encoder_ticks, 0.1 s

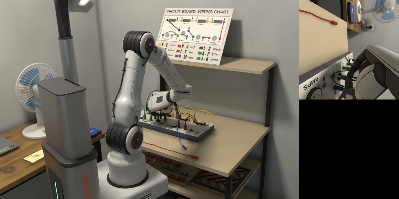R joints -16 13 124 -87 -64 11, 505 328 828, 52 48 -71, -67 74 1, 0, tips 24 53 155, 26 78 156, 9 64 89, -15 61 80, -31 59 73. Torso joints 380. Camera -537 -967 1519, 56 75 -34, 79 -61 -5
1869,2201,3458,1058,1316,2176,0,24,53,155,26,78,156,9,64,89,-15,61,80,-31,59,73,380

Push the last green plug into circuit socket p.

1867,2200,3460,1057,1319,2172,0,25,57,152,26,74,154,9,64,89,-15,61,79,-31,59,72,380
